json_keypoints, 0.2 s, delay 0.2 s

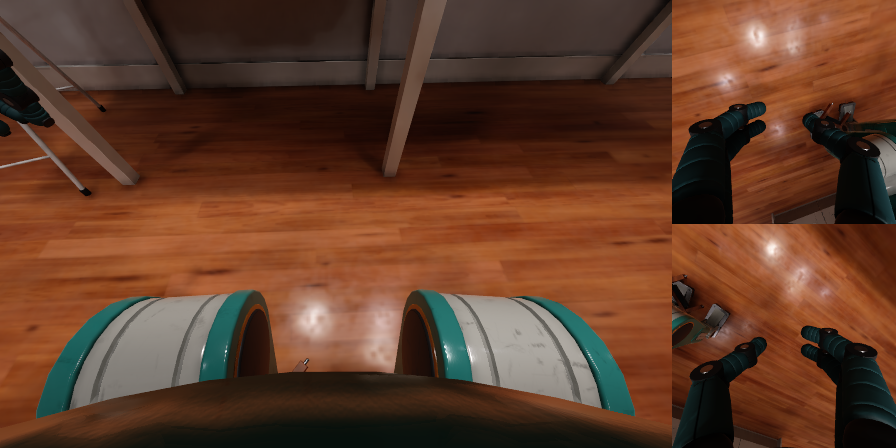R 374 -330 534, -1 0 -100, 64 -76 0, 38, tips 0 -28 145, 12 27 147, -12 27 147. L 390 328 437, -8 -19 -98, -23 -95 21, 40, tips 0 30 145, 12 -28 146, -12 -28 147. Base. Head 0 57. Camera 162 0 583, 54 0 -84, 0 -100 0
{"right": {"points": [374.8, -329.9, 654.5, 355.1, -308.1, 534.6, 392.4, -352.4, 534.4], "thumb": [0.0, -28.2, 145.3], "index": [11.5, 26.7, 146.6], "middle": [-11.5, 27.0, 146.8]}, "left": {"points": [399.8, 351.8, 554.8, 383.6, 299.7, 443.7, 397.4, 357.2, 431.2], "thumb": [0.0, 29.6, 145.0], "index": [11.5, -27.6, 146.2], "middle": [-11.5, -28.4, 146.7]}, "base": [0.0, 0.0, 0.000], "head": [-0.001, 1.001]}

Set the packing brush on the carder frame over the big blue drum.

{"right": {"points": [374.7, -329.8, 654.6, 354.9, -308.2, 534.7, 392.3, -352.4, 534.5], "thumb": [0.0, -28.2, 145.2], "index": [11.5, 26.0, 146.5], "middle": [-11.5, 27.1, 146.8]}, "left": {"points": [387.1, 352.3, 467.7, 374.0, 288.4, 362.6, 366.6, 346.1, 345.8], "thumb": [0.0, 29.2, 144.5], "index": [11.5, -27.7, 146.2], "middle": [-11.5, -28.5, 147.1]}, "base": [0.0, 0.1, 0.000]}
